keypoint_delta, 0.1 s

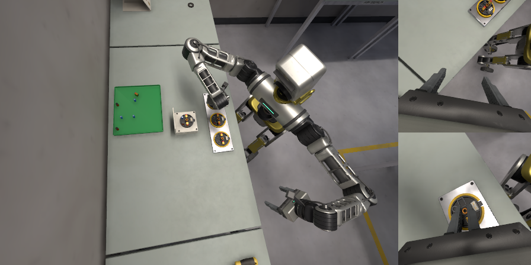R 189 907 537, 6 85 53, 99 0 -11, 13. L 404 776 12, -27 91 32, 77 0 64, 84. Base. Camera 953, 10 93 34, 99 -10 0

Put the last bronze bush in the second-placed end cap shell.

R500501500512500499488500501 L500500500 B500500500
